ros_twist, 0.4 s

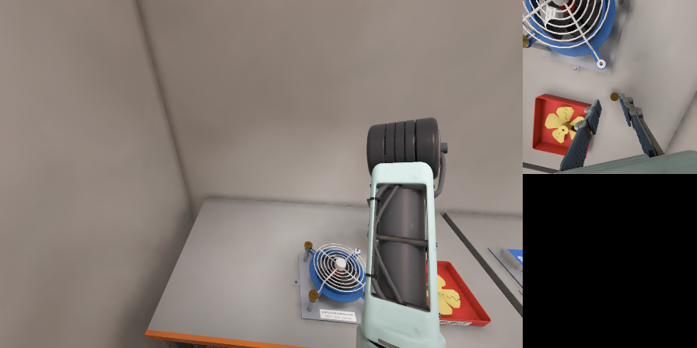R 552 -224 942, -2 0 -100, 85 53 -1, 42. Base. Camera 7 144 1574, 81 9 -59, 11 -99 0

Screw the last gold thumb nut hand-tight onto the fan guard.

twist: {linear: {x: 0.040, y: -0.043, z: -0.172}, angular: {x: -0.01, y: 0.00, z: 1.49}}
gripper: {position: 0.042}
cmd_vel: {linear: {x: 0.000, y: 0.000}, angular: {z: 0.000}}
